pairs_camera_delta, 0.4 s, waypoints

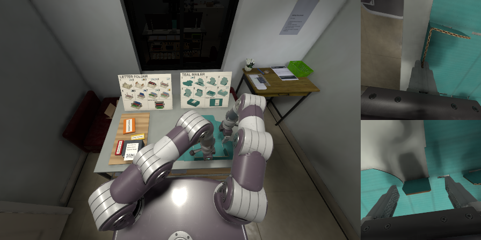R 306 113 943, 0 61 79, 3 79 -61, 94. L 169 240 835, 14 59 79, -3 -80 60, 3. Base. Camera 868, 0 -60 -80

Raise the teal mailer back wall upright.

R: position x=+0 y=+5 z=+6 rotation rx=+0.2 ry=+0.0 rz=+0.0 | L: position x=+0 y=+1 z=+1 rotation rx=-0.3 ry=+0.0 rz=+0.0 grip=-3 | base forward=+0 left=+0 turn_left=+0.0
